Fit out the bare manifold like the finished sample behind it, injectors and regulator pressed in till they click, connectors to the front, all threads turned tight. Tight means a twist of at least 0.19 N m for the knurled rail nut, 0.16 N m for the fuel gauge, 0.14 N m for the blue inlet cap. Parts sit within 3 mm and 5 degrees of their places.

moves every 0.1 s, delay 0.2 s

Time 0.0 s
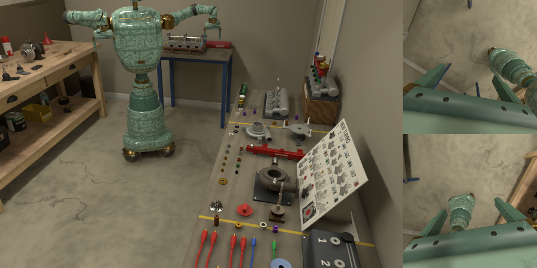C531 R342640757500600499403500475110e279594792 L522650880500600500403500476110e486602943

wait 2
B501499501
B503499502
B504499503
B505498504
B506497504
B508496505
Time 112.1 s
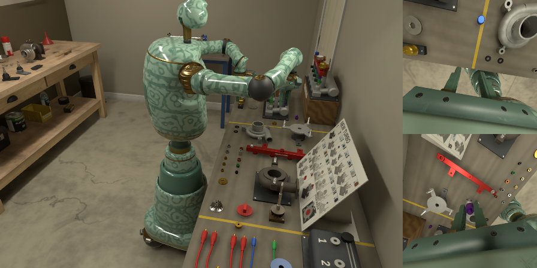C531 R596656575499600499412499452018e558611517 L554681653503600499472500404040e538624725

R510544537
R508538531
R507530524
R504517513
R501506503
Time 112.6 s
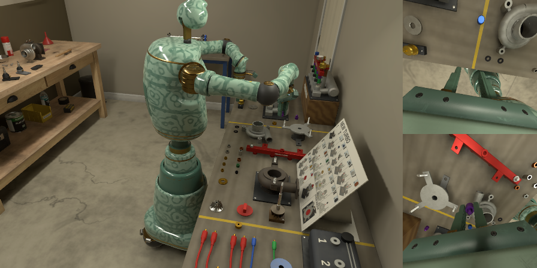C531 R602678595500600500412500452018e566623533 L554681653503600499472500404040e538624725

hold
hold
B500501500
B502507501
B507519503
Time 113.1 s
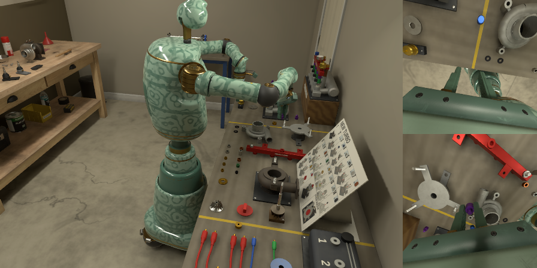C531 R602681597500600500412500452018e566624534 L554681653503600499472500404040e538624725

B511532506
B515543508
B517551510
B519555510
R499500500 B519556510
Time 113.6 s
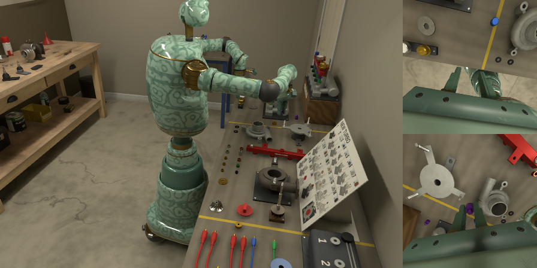C531 R606681615500600500413500450018e571624555 L556681671503600499474500403040e538624746

B518553509
B516547509
B513538507
B509527505
B505513502
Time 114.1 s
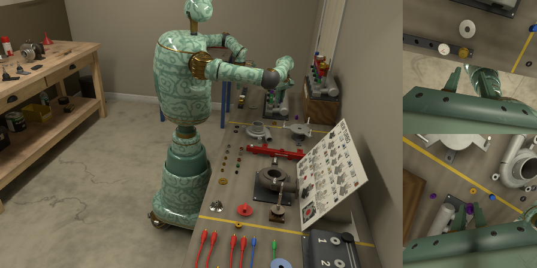C531 R611681650500600500415500447018e578624587 L559681704503600499478500403040e539624776

hold
hold
hold
hold
hold
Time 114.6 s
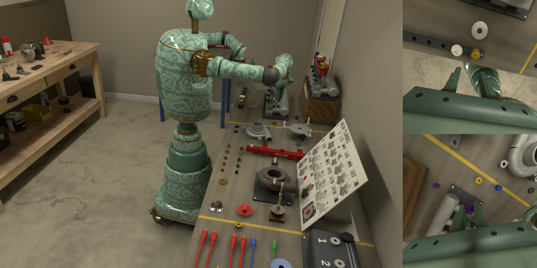C531 R612681655500600500415500447018e579624590 L560681708503600499478500402040e539624780

hold
hold
R497494510 L494496501
R494489523 L487494502500500501500
R491489536 L477498504500500502500
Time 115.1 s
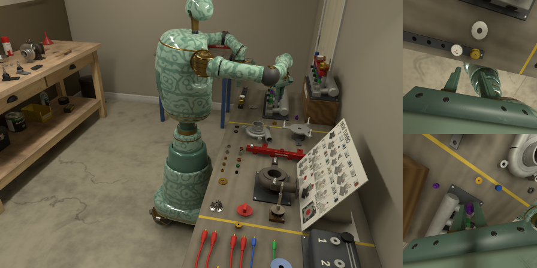C531 R612681656500600500415500447018e580623592 L560681709503600499478500402040e539624780

R490492544 L471504504501500502500
R491498539 L475508503
R493503527 L484510502500500501500
R497503513501499500500 L493506501
L497502500500500501500
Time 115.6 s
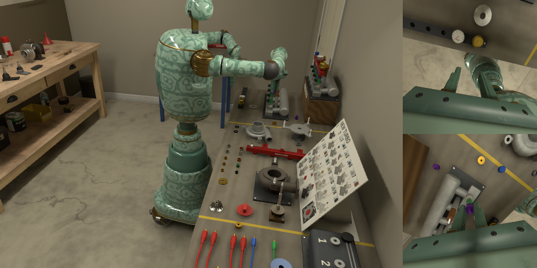C531 R607677675500600500415500447018e582622608 L548682711501600500478500402040e536624783

L499500499
R499500499
R499500500
hold
hold
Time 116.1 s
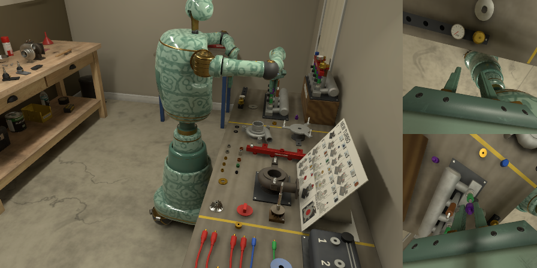C531 R607678677500600500416500446018e582623609 L547683711500600500478500402040e536624783

hold
R499499501
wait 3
R499508499
R499516499
R499517500
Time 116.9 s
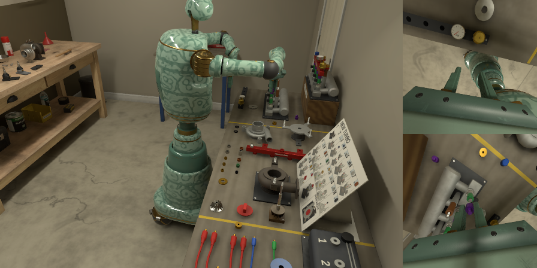C531 R607678677500600500416500446018e582623609 L547683711500600500478500402040e536624783

R499515500
R499513500
R499512500
R499508500
hold
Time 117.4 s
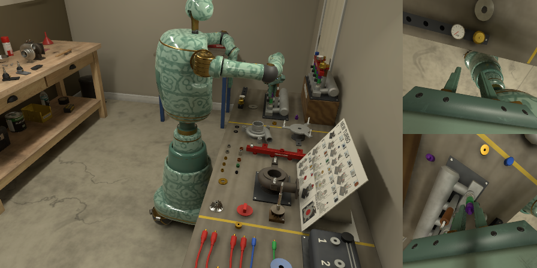C531 R606687677500600500416500446018e582628609 L547683711500600500478500402040e536624783

hold
hold
R499499500500500500514
hold
hold
hold
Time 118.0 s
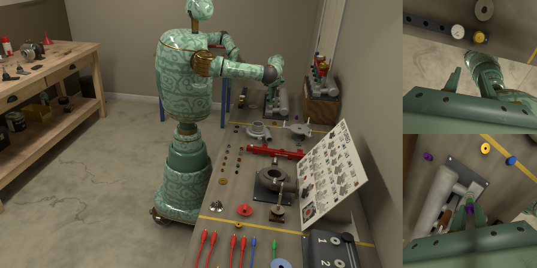C531 R606689677500600500416500446032e582628609 L547683711500600500478500402040e536624783

R500493498500500500503
R499481494
R497469488e501485487
R495460482e500481481
R497462482499497500500
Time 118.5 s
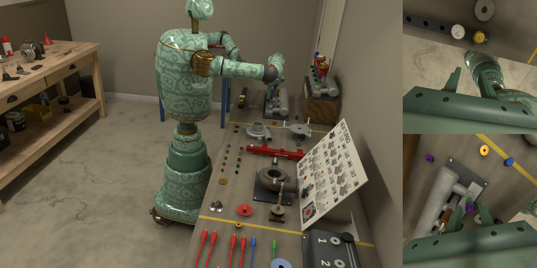C531 R606683676500600500416500446035e582625606 L547683711500600500478500402040e536624783

R501472487497491499500
R505482493496486497500
R506489497495484497500
R506494499496484497500
R507496499496484496500
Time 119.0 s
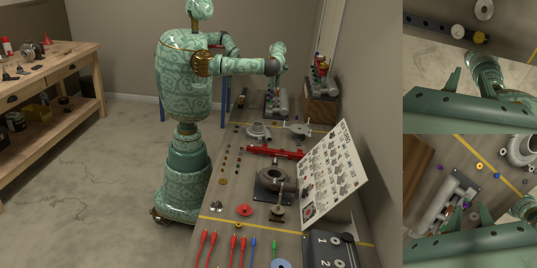C531 R606668669504600497425501434035e582614602 L547683711500600500478500402040e536624783

R509498499496484495500
R511502499497484495500
R517512497498485496500
R525526494498488497500
R530535493498491497497
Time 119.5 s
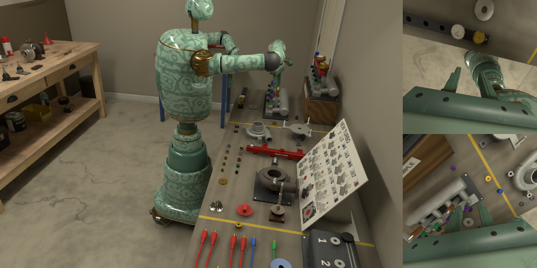C531 R612668668513599492448500414035e582611604 L547683711500600500478500402040e536624783

R532537493499492497500
R532538492499491497500
R532538493500491497500
R532538493500492497500
R532537493500492496500
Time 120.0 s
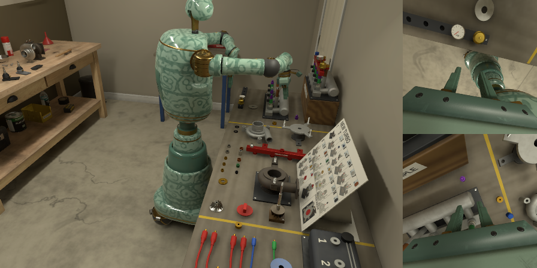C531 R629687664519598492465499406032e582623607 L547683711500600500478500402040e536624783

R528533494500492496503
R522527495500494497500
R515517496500496498500
R506507499
R501501500
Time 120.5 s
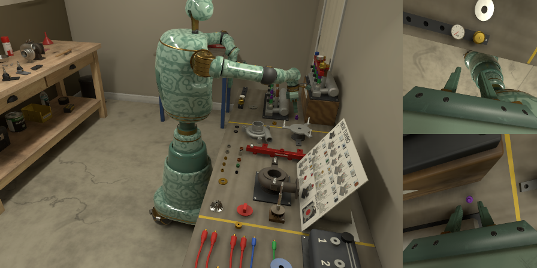C531 R643705661524597494478500403035e581633614 L547683711500600500478500402040e536624783

hold
hold
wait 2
R500509500
R500518500
R500520500
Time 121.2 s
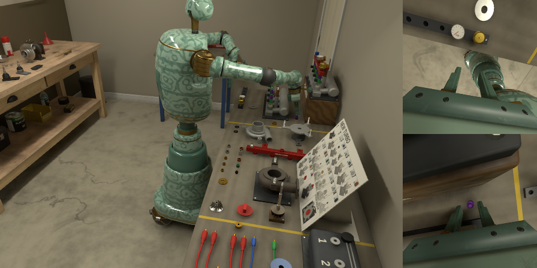C531 R644706661525597495478500402035e580634615 L547683711500600500478500402040e536624783

R500518500
R500510500
R499503500
hold
hold
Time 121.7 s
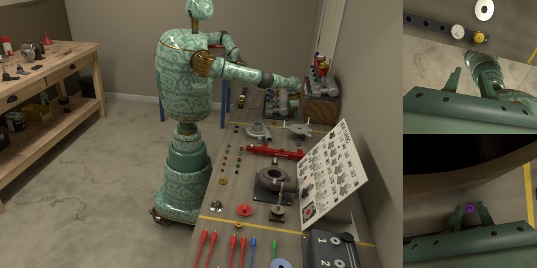C531 R645715661525597495478500402035e579639618 L547683711500600500478500402040e536624783

R500499500500500500465
hold
hold
hold
R499497500
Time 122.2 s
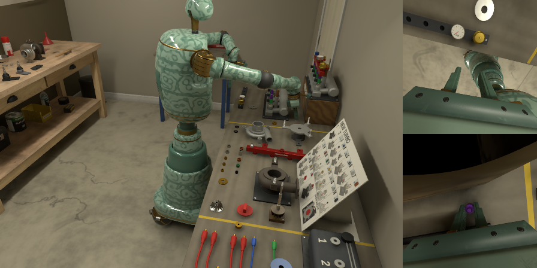C531 R645715661525597495478500402019e579639618 L547683711500600500478500402040e536624783

R499487500
R499474500e505488491
R497464505500499500500e505482491
R494459512500497500500e505478495
R487465524499494500500
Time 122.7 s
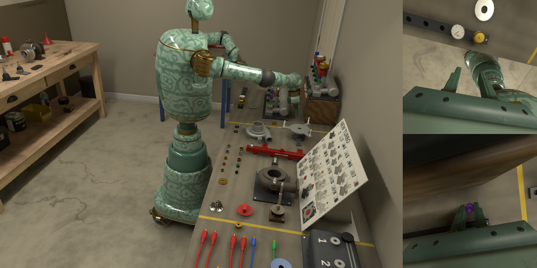C531 R644705662526597495479500402019e581633615 L547683711500600500478500402040e536624783

R482474534499491500500
R480479540500489500500
R479481541500489501500
R479481541500489501500
R479481541501490500500
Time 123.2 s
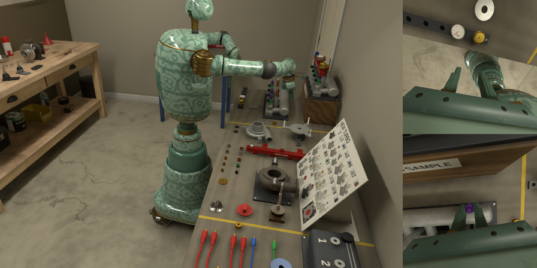C531 R635690680526597498496499400019e581625621 L547683711500600500478500402040e536624783

R479481541501490500500
R479481541500489500500
R479481541500489500500
R479482541500489500500
R480486540501489500500e490497531
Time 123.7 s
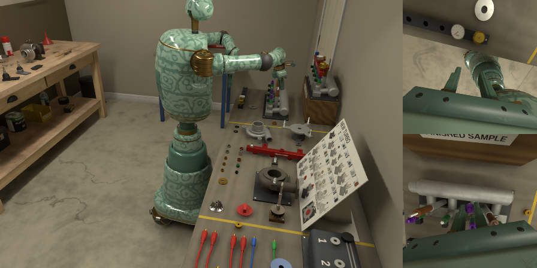C531 R624680702526597504516500401019e579619635 L547683711500600500478500402040e536624783

R481493538501490500500e488502530
R487507525500494500500
R493517511500497500500
R498513503
R500504500
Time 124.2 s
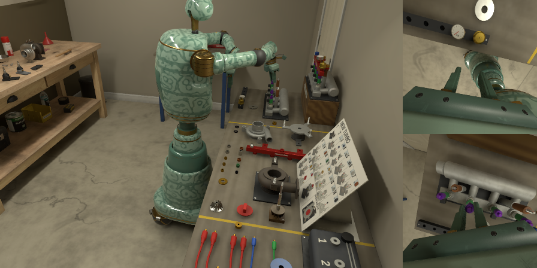C531 R616680718524597507530500404019e573620648 L547683711500600500478500402040e536624783

hold
hold
R499505500
R498510499
R498511499
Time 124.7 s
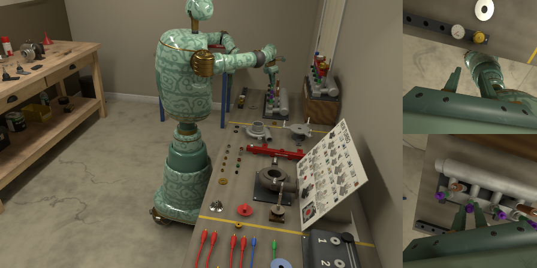C531 R616682718524597508530500405019e573621648 L547683711500600500478500402040e536624783

R499510499
R500510500
R500509500
hold
R499501500
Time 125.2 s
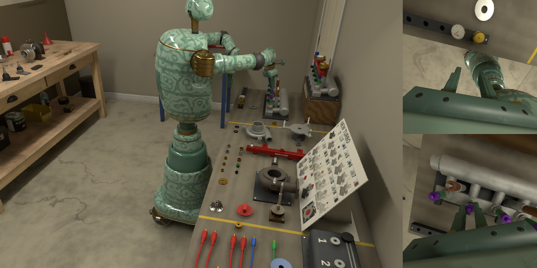C531 R615688718524597508530500405019e573625649 L547683711500600500478500402040e536624783

hold
hold
R499499500500500500514
hold
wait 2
R500492500500500500511
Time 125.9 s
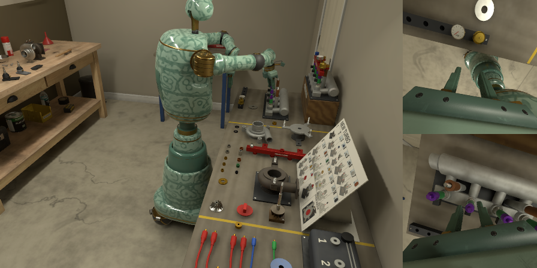C531 R615688718524597508530500405033e573625649 L547683711500600500478500402040e536624783

R500479500
R500465498
R499455495
R498460483500502501500
R496477465499504502500e515485462
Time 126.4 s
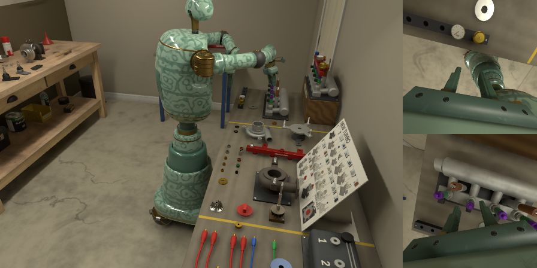C531 R615678718525597508530500405044e574616646 L547683711500600500478500402040e536624783

R495493453499505502500e517495451
R495504448499506502500
R494509447499506503500
R493510447499506503500
R493511447499506503500
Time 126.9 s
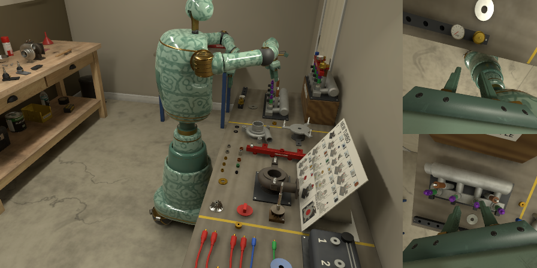C531 R613670697523597505522500402044e581612622 L547683711500600500478500402040e536624783

R494511447499505503500
R494511448499505504500
R494511448499506504500e493508453
R493511447499506503500
R494510447499506503500
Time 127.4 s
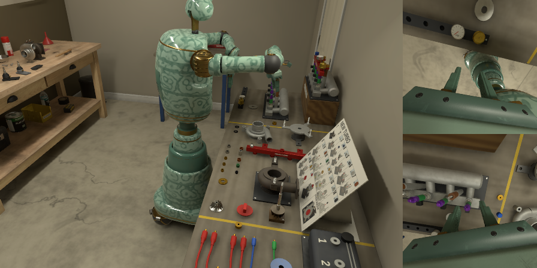C531 R610675669518598503512500401044e581615595 L547683711500600500478500402040e536624783

R494510448499506503500
R494510449500506503500
R493510449500505503489
R493510448499505503500
R494509449499506503500
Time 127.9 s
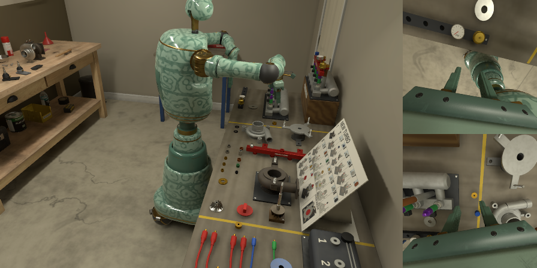C531 R607681641514599501501501400044e571617571 L547683711500600500478500402040e536624783

R494509449500506502500
R494509450500505502500
R494509449500505503500
R494509449500506503500
R494509449500506502500
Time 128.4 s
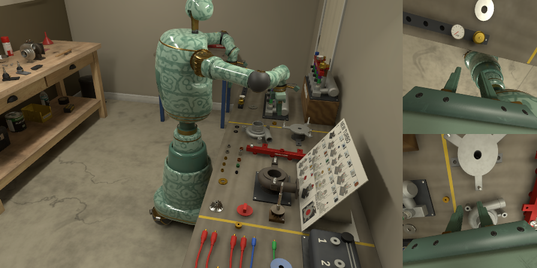C531 R604686613509600500492501400033e556619553 L547683711500600500478500402040e536624783

R494509450499505502500
R494509450499505503500
R495509450500506503500
R494509450500506502500
R494509450500506502500
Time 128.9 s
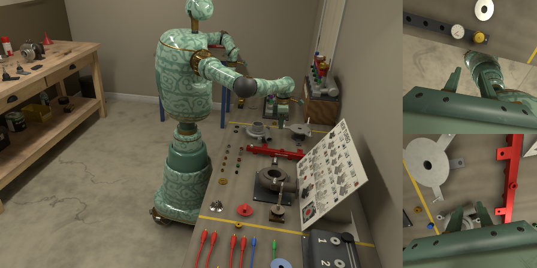C531 R601691585504600499481500402033e541620542 L547683711500600500478500402040e536624783

R494509449500505502500
R495513458500504502511
R497519474500503501500
R499517488
R499508496
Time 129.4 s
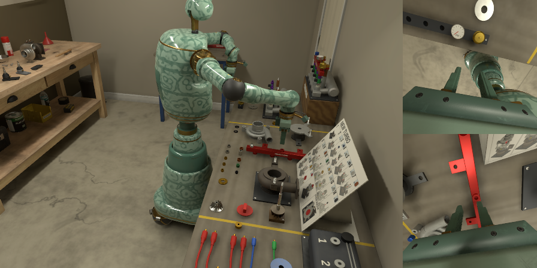C531 R598698560500600500472500404043e532620539 L547683711500600500478500402040e536624783

hold
hold
hold
hold
hold
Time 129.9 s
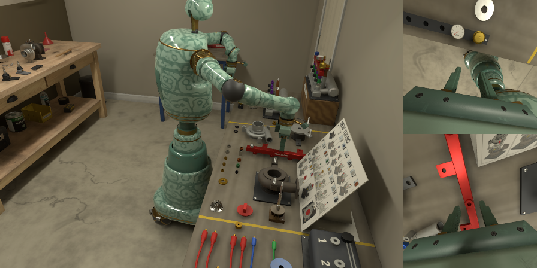C531 R598701558500600500471500404044e532621539 L547683711500600500478500402040e536624783

R500510501
R501520500
R501524500
R501522500
R500513500
hold
